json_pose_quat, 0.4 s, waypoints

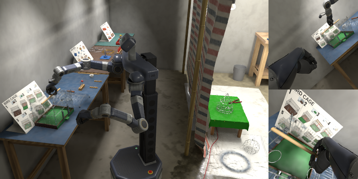R 669 -223 215, -10 10 -99, 79 -60 -14, 1, tips 18 34 106, 19 56 108, 6 44 64, -10 42 58, -22 41 53. L 515 321 258, 31 -28 -91, -67 61 -42, 0, tips 15 -44 124, 21 -54 126, 3 -50 125, -13 -51 121, -28 -53 109. Base. Camera 663 1684 1185, -32 -83 -46, -93 36 -1
{"right": {"position": [0.669, -0.223, 0.215], "rotation": [0.067, -0.895, -0.441, 0.022], "gripper": 0.001, "thumb": [0.018, 0.034, 0.106], "index": [0.019, 0.056, 0.108], "middle": [0.006, 0.044, 0.064], "ring": [-0.010, 0.042, 0.058], "little": [-0.022, 0.041, 0.053]}, "left": {"position": [0.515, 0.321, 0.258], "rotation": [0.088, -0.397, 0.892, -0.195], "gripper": 0.000, "thumb": [0.015, -0.044, 0.124], "index": [0.021, -0.054, 0.126], "middle": [0.003, -0.050, 0.125], "ring": [-0.013, -0.051, 0.121], "little": [-0.028, -0.053, 0.109]}, "base": [0.000, 0.000, 0.000]}

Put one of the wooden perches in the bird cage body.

{"right": {"position": [0.666, -0.222, 0.148], "gripper": 0.000, "thumb": [0.018, 0.038, 0.104], "index": [0.019, 0.053, 0.106], "little": [-0.021, 0.041, 0.053]}, "left": {"thumb": [0.016, -0.047, 0.124], "index": [0.021, -0.052, 0.125], "middle": [0.004, -0.049, 0.124]}}
